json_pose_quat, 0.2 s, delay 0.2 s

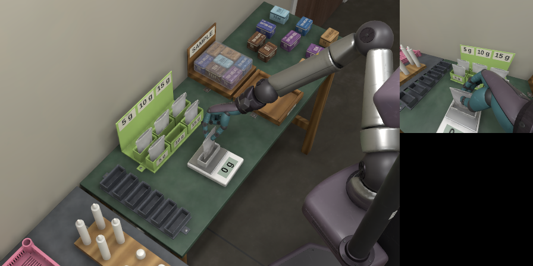R 513 246 145, -28 53 -80, 86 52 4, 5, tips 15 37 124, 23 56 125, 7 56 125, -10 42 58, -22 41 52. Base. Camera -320 757 1497, 51 -29 -81, -49 -87 0
{"arm": {"position": [0.513, 0.246, 0.145], "rotation": [0.267, -0.460, -0.829, -0.173], "gripper": 0.005, "thumb": [0.015, 0.037, 0.124], "index": [0.023, 0.056, 0.125], "middle": [0.007, 0.056, 0.125], "ring": [-0.010, 0.042, 0.058], "little": [-0.022, 0.041, 0.052]}, "base": [0.000, 0.000, 0.000]}

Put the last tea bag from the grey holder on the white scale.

{"arm": {"position": [0.513, 0.246, 0.119], "rotation": [0.263, -0.460, -0.830, -0.173], "gripper": 0.000, "thumb": [0.014, 0.042, 0.122], "index": [0.023, 0.054, 0.125], "middle": [0.007, 0.052, 0.124], "ring": [-0.010, 0.041, 0.058], "little": [-0.021, 0.041, 0.052]}}
